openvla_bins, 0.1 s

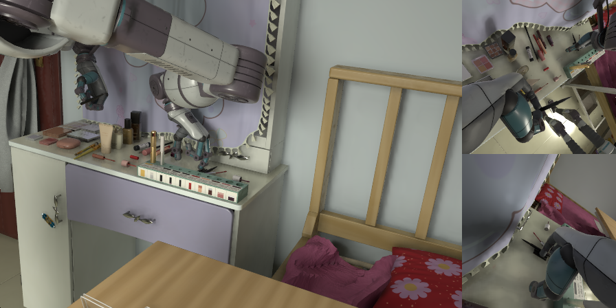R -131 21 1494, -18 90 39, 84 35 -42, 44, tips 20 14 150, 22 102 151, 9 54 92. L -474 -164 1513, -18 65 -73, -43 -72 -54, 0, tips 24 -46 133, 28 -69 136, 9 -56 79. Base. Camera 551, 8 -94 -33

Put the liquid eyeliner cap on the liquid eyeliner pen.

128 128 128 128 128 128 94 128 128 128 128 128 128 128 128 128 128 128 128 128 128 128 0 129 129 129 128 128 128 128 128 128 128 128 128
